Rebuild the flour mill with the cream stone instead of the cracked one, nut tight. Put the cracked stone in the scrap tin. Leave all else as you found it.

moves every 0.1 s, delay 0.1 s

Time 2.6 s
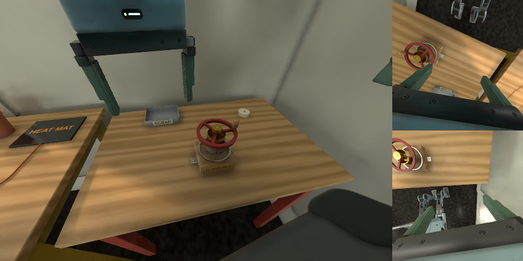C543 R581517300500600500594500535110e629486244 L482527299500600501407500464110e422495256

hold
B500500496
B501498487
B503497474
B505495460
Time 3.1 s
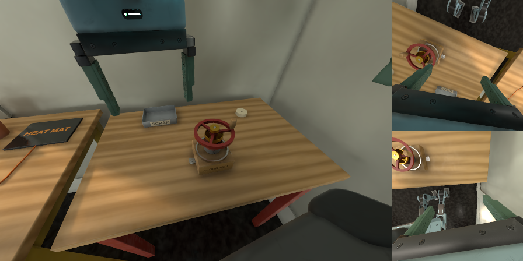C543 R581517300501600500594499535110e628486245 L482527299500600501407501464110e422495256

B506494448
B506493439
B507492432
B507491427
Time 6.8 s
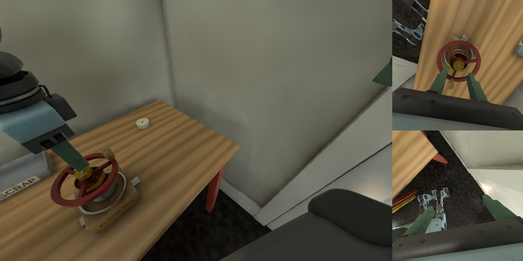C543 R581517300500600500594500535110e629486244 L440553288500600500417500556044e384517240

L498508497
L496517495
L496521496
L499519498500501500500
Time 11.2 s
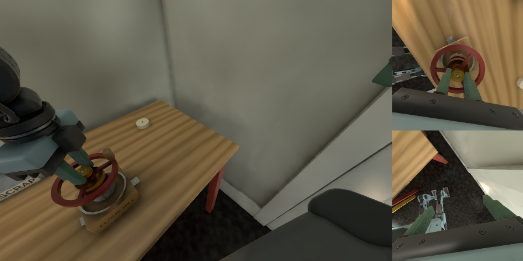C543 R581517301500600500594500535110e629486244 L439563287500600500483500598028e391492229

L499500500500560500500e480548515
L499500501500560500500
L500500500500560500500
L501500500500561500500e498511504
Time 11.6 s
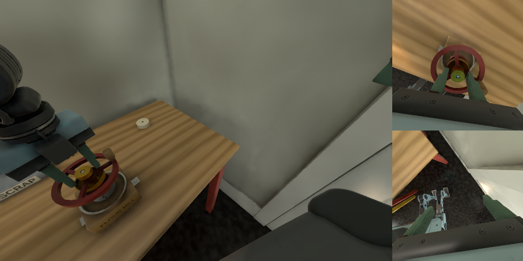C543 R581517300500600500594499535110e629486244 L439563286500600500559500581040e383509234

L500500500500561500500
L500500500500560500500
L500500500500557499500e498508502
L500500500500554499500
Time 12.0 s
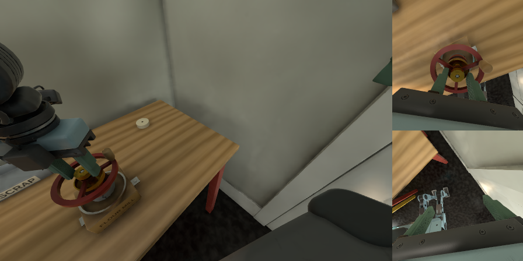C543 R581517300500600500594500535110e629486244 L439563286500600500600500504040e382514236

L500500500500554500500e500502501
L500500500500557500500
L500500500500560500500e499506502
L500501500500561499500
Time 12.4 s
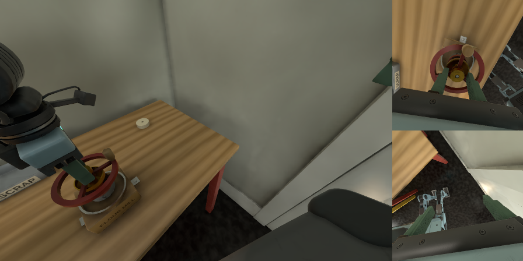C543 R581517300500600500594500535110e629486244 L439563286500600500571500429040e381516236

L500500500500560499500
L500500500500560500500e500507503
L500500501500560500500
L500500500500560500500
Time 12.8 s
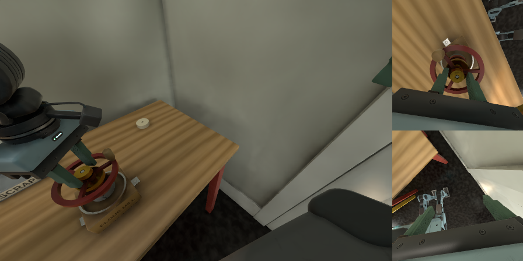C543 R581517301500600500594500535110e629486244 L439563286500600500489500401040e381520238

L500500500500560499500e499509502
L500500500500561499500
L500500500500560500500e499508502
L500500500501560500500
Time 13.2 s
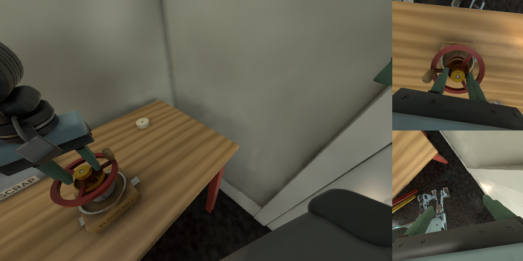C543 R581517300500600500594500535110e629486244 L439563286500600500415500447040e381524239

L500500500500560500500e500506502
L500501500500559500480
L501500500500525500500e500493498
L500500500500477500500e500484495
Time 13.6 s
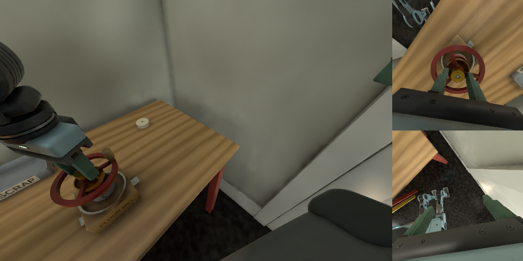C543 R581517300500600500594500535110e629486244 L439563286500600500405500532036e381527240

L501499500500448500500
L501499500500440500500e501489497
L501499499500439500500
L501499499499439500500
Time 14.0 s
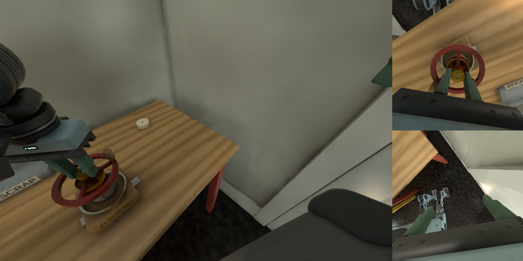C543 R581517301500600500594500535110e629486244 L439563287500600501403500476028e381522238

L501499499499440500500e501490497
L501499499500440500500
L501499500500439501500
L501499500499440500500e502488497
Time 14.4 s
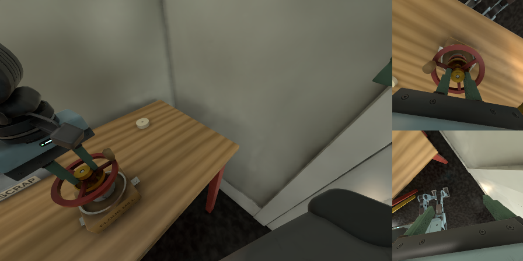C543 R581517300500600500594499535110e629486244 L439563286500600501458501409028e381518236

L501499500499442500500
L501499500500445500500e501496499
L501499500500445500500
L501499500500443500500
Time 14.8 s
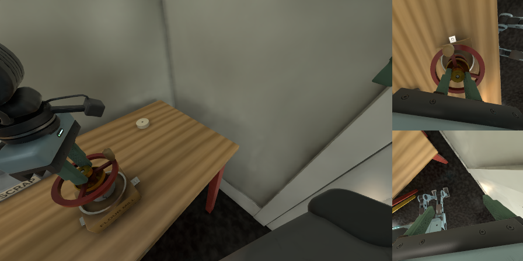C543 R581517301500600500594499535110e629486244 L439563286500600501542501409028e382514236

L501499500500441500500e502490497
L501499500500440500500
L501499500500440500500e503487496
L501500500499440500500
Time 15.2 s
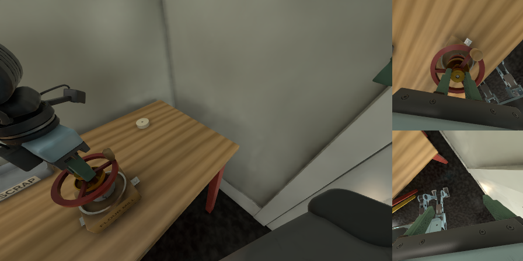C543 R581517300500600500594499535110e629486244 L439563286500600501596500473028e382511235

L501500500499440500500
L500500500500440500500e504488496
L500500500500439500500
L500500500499439500500
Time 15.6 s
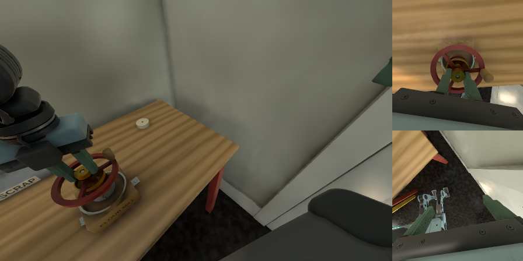C543 R581517300500600500594500535110e629486244 L439563286500600501582499558028e384506233

L500500500499440500500e506485496
L500500500499440501500
L500500499499451501500
L500500499499474500500
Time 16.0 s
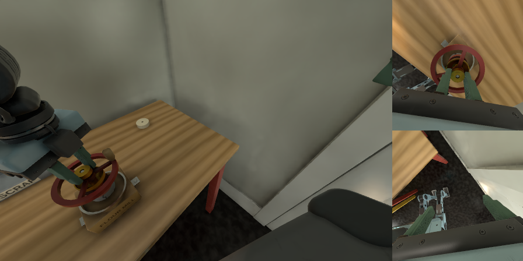C543 R581517300500600500594499535110e629486244 L439563287500600501506499600028e386500231

hold
hold
L501500499500525500512e491523508
L501500499500550500500
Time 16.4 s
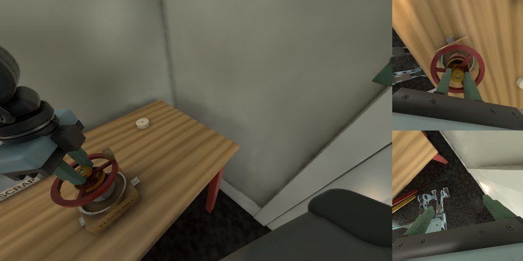C543 R581517300500600500594500535110e629486244 L439563286500600501483499599028e387499231

L499500500499560500500
L499499501500560500500
L500500500500560500500
L500500500500560500500
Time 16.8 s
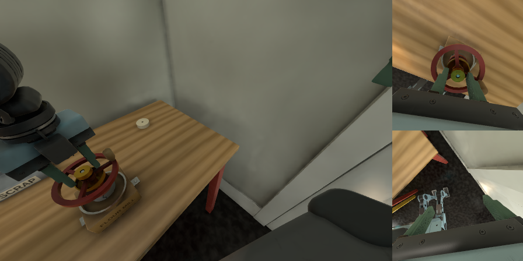C543 R581517301500600500594500535110e629486244 L439563286500600500559500581040e383509234

L500500500500560499500
L500500501500560499500e498510503
L500500500500557500500e500504502
L501500500500554500500e500502501
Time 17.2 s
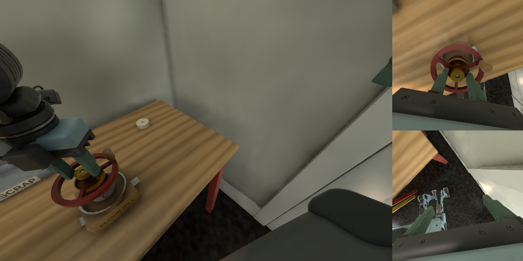C543 R581517301500600500594500535110e629486244 L439563286500600500600500505040e382515236

L500500500500555500500
L500500500500558500500e499506502
L500500500500560499500
L500500500500560499500
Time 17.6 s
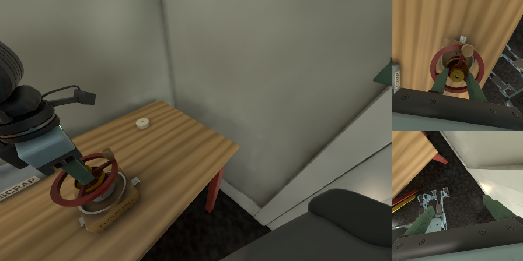C543 R581517300500600500594500535110e629486244 L439563286500600500571500429040e382516236

L500501500500560500500e499509503
L500500500500561500500
L500500500500560500500
L500500500500560499500e499509502
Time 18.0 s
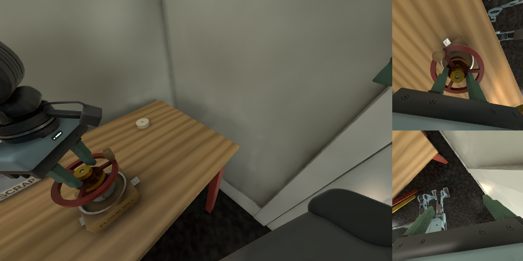C543 R581517300500600500594500535110e629486244 L439563286500600500489500401040e381521238

L500500500500560499500
L500500500500560500500e500505502
L500500500500561500500
L500500500500561500500
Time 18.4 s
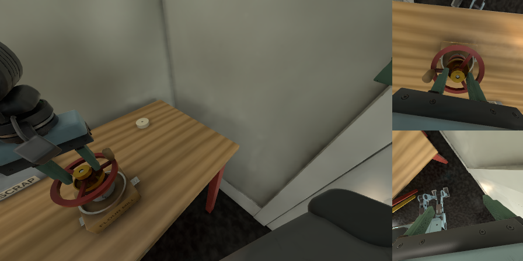C543 R581517300500600500594500535110e629486244 L439563286500600500416500446040e381524239

L500501500500560500500e501507503
L500500501500558500480
L500499500500525500500e499493497
L500500500500477500500e499484494
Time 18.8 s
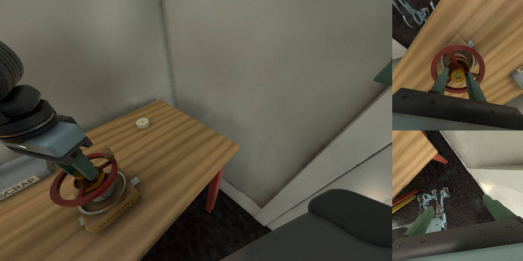C543 R581517300500600500594500535110e628486244 L439562286500600500405500532033e381527240

L501500500500448500500
L501500500500440500500
L501500500500439500500e500489496
L501500499500439500500
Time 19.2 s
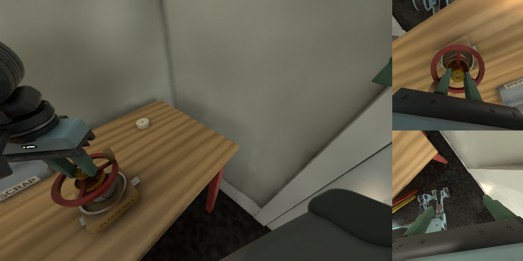C543 R581517301500600500594499535110e629486244 L439563287500600500403500477028e381523238

L501500499500439500500
L501500499500439500500
L501500499500440500500e502489497
L501500500499440500500
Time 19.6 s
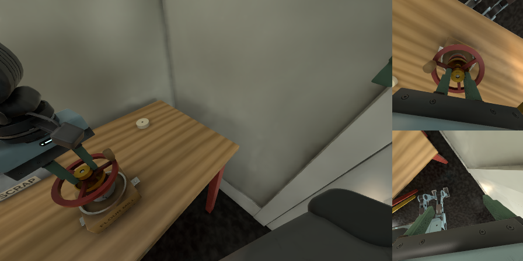C543 R581517301500600500594499535110e629486244 L439563286500600501459501409028e381519237

L501500500499442500500
L501500500500445500500
L501500500500446500500
L501500500499443500500
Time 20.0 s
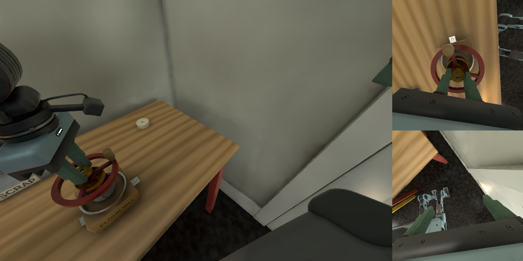C543 R581517300500600500594499535110e629486244 L439563286500600501542501409028e382515236

L501500500499440500500
L501500500500440500500e503489497
L501500500500440500500
L501500500499440500500
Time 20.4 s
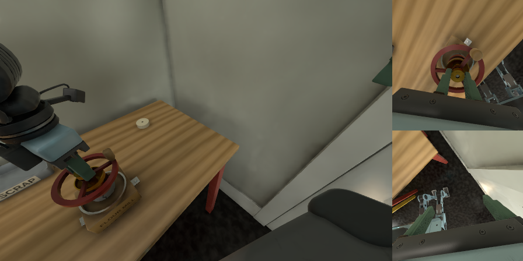C543 R581517300500600500594499535110e629486244 L439563286500600501596500473028e382512235

L501500500499440500500e504488497
L501500500500439500500
L500500500500439501500
L500500500499440501500e505487497
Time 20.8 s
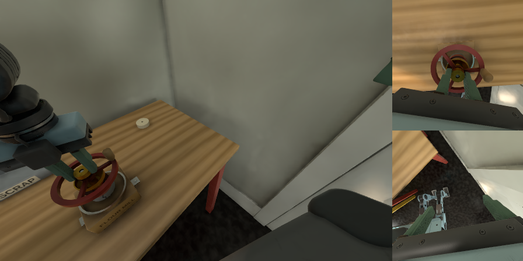C543 R581517300500600500594499535110e629486244 L439562286500600501581499558028e384507233

L500500500499440500500
L500500500499440501500
L500500499499451501500
L500500499500474500500
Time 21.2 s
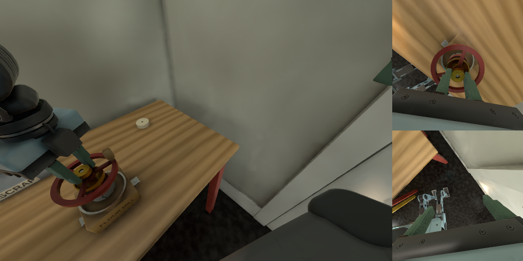C543 R581517300500600500594499535110e629486244 L439562286500600501506499600028e385502232

hold
hold
L500500500499525500512
L500500500499550500500
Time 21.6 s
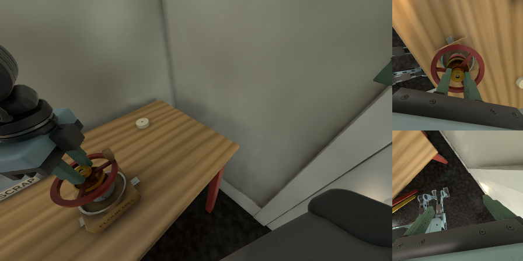C543 R581517300500600500594500535110e629486244 L439562286500600501483499598028e386500231

L500500500500560500500
L500500500501560499500
L500500500500560499500e496511503
L500500500500561500500
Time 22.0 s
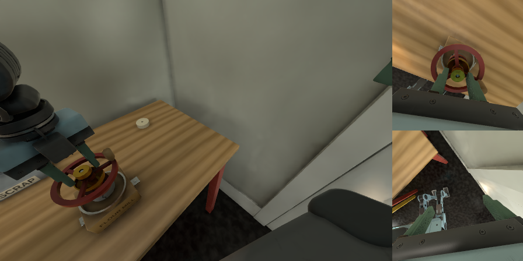C543 R581517300500600500594500535110e629486244 L439562286500600500559500581040e384507233

L501500500500561500500
L500501500500560500500e497510503
L499500501500560499500
L500500500500560499500
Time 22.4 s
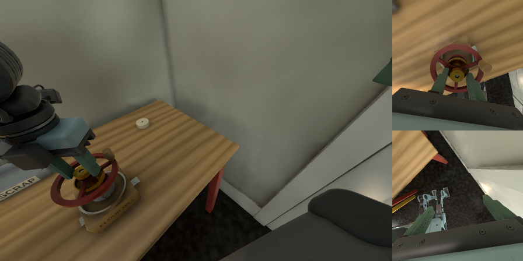C543 R581517300500600500594500535110e629486244 L439563286500600500600500504040e382511235

L500500500500560500500e499508503
L500500500501560500500
L501499500501561499500
L500500500500561499500e499509503
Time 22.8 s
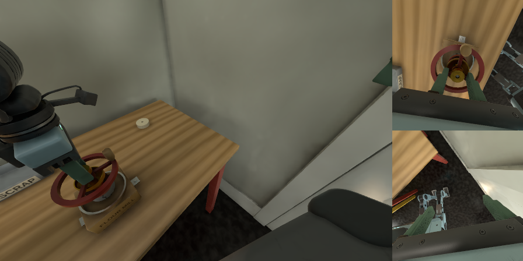C543 R581517300500600500594500535110e629486244 L439562286500600500566501425040e382515236

L500500500500560500500
L500500500500560500500
L500501500500560500500e499510503
L500501500500560500500
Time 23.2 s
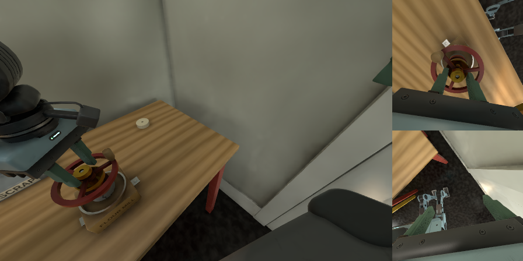C543 R581517300500600500594500535110e629486244 L439562286500600500482500402040e381520238

L500500500500560500500e500507503
L500500500500560500500
L500500500500560500500e499508502
L500500500500561500500
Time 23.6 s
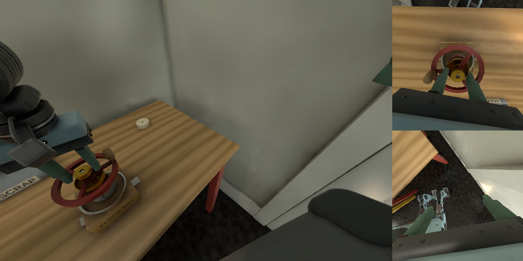C543 R581517300500600500594500535110e629486244 L439563286500600500412500452040e381524239

L500500500500561500500e500506502
L500500500500552500480e501500501
L500500500500510500500e500488496
L500500500500466500500
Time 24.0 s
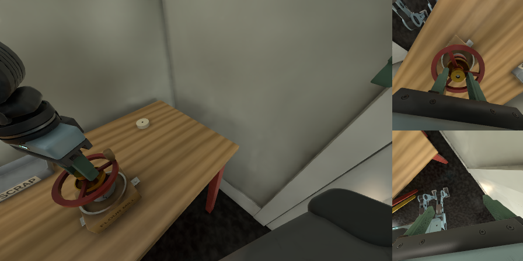C543 R581517301500600500594500535110e629486244 L439563286500600500406500535033e381526240

L501500500500444500500e500489496
L501500500500440500500
L501500500500439500500
L501500500500439500500e501490497
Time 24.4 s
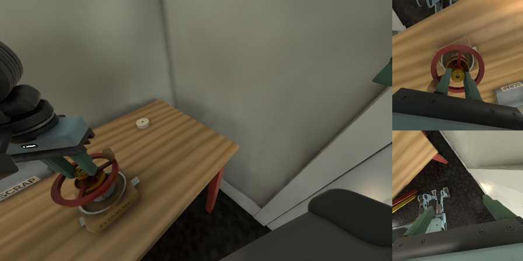C543 R581517300500600500594499535110e629486244 L439562286500600500405500470028e381521238

L501500500500440500500
L501500500500440500500e501489496
L501500500500439500500
L501500500500440500500
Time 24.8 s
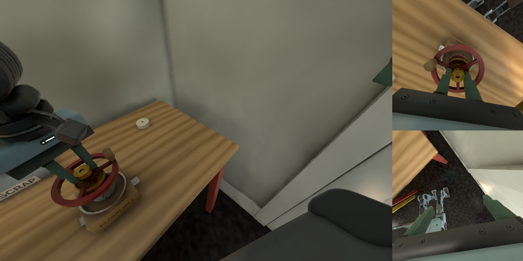C543 R581517300500600500594499535110e629486244 L439562286500600500464500407028e381517236

L501500500500443500500
L501500500500446500500
L501500500500445500500
L501500500500442500500
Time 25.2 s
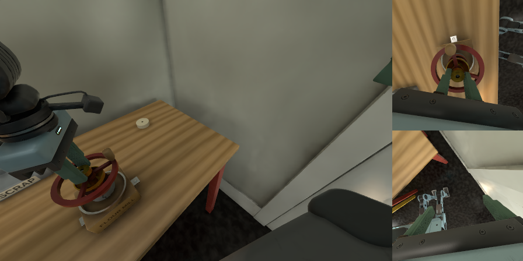C543 R581517300500600500594499535110e629486244 L439562286500600501547501412028e382514235

L501500500500440500500e503489497
L501500500500440500500
L501500500499440500500
L501500500499440500500e504487497
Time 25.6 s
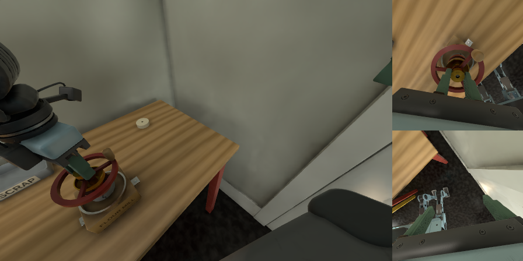C543 R581517300500600500594499535110e629486244 L439562286500600501598500479028e383510234

L501500500500440500500
L501500500500440501500
L500500500500439501500e505488497
L500500500500439500500
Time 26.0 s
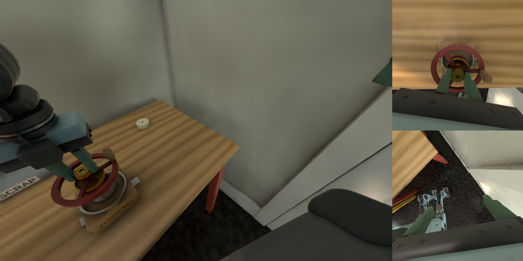C543 R581517301500600500594499535110e629486244 L439562286500600500578500563028e384505233

L500500500499440500500e506486496
L500500500499441500500
L500501500500457500500
L500501500500481500500
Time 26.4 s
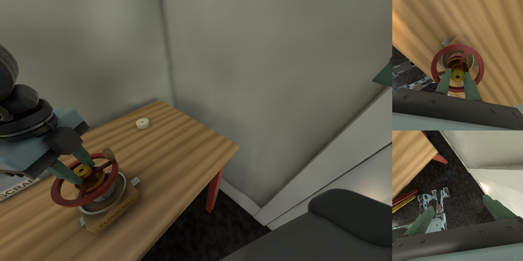C543 R581517300500600500594500535110e629486244 L439562286500600501499499600028e386499231

hold
hold
L500501500499526500512
L500501500500551500500
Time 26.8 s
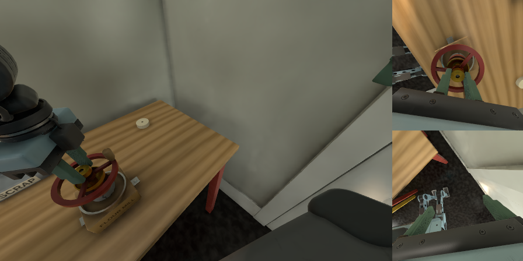C543 R581517300500600500594500535110e629486244 L439562286500600501482499598028e387498230

L500500500500560500500
L500499500500560500500
L500500500500560500500
L500500500500560499500e496511503
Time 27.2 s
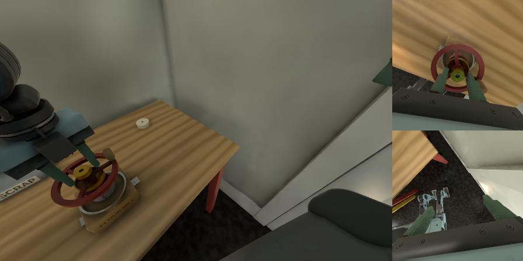C543 R581517300500600500594500535110e629486244 L439562286500600500559500581040e384505233

L500500500500560499500
L500500500501560500500
L500501500500561500500e497511503
L500500500500561500500
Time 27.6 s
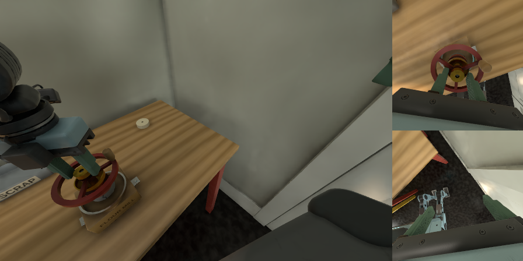C543 R581517301500600500594500535110e629486244 L439563286500600500600500505040e383510234

L501500500500560499500
L500500500500560499500e498508502
L500500500500560500500
L500499500501560500500
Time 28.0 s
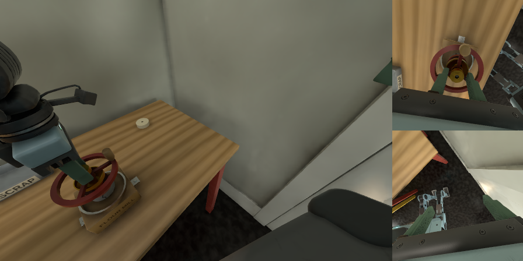C543 R581517300500600500594500535110e629486244 L439562286500600500566500425040e382514236

L500500500500560500500e499510504
L500500500500560500500
L500500500500561500500e499507502
L500501500500561499500
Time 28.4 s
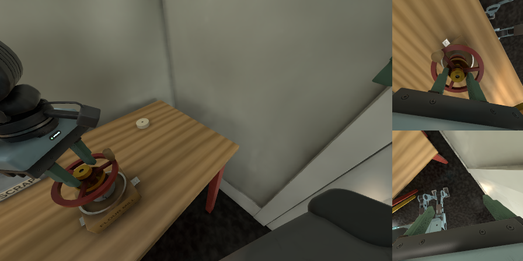C543 R581517301500600500594500535110e629486244 L439562286500600500483500402040e381519237

L500500500500560500500
L500500500500560500500e500507503
L500500500500560500500
L500500500500560500500
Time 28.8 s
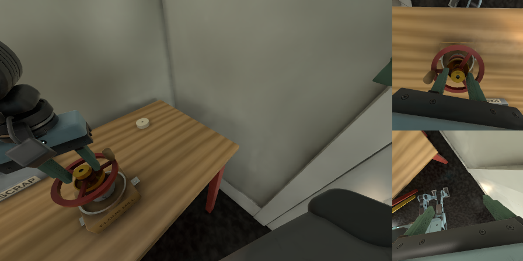C543 R581517300500600500594500535110e629486244 L439562286500600500412500452040e381522238

L500501500500560500500e500509503
L500500500500552500480e500503501
L500500500500511500500e501488497
L500500500500466500500
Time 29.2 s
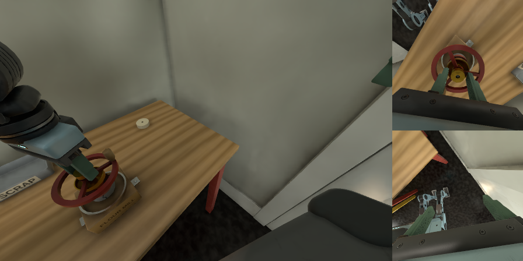C543 R581517301500600500594500535110e629486244 L439563286500600500406500534038e381526239

L501499500500444500500e501487496
L501499500500440500500
L501499500500439500500e501488496
L501500500500439500500
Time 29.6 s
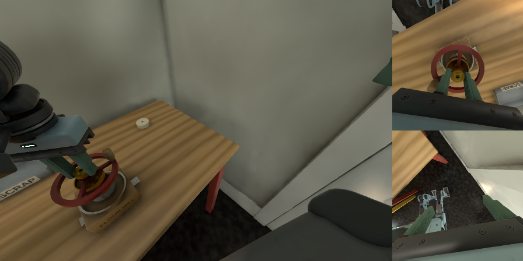C543 R581517300500600500594500535110e629486244 L439562286500600500405500470029e381520237

L501500500500440500500
L501500500499440500500e501491497
L501500500499443500500
L501500500500446500500
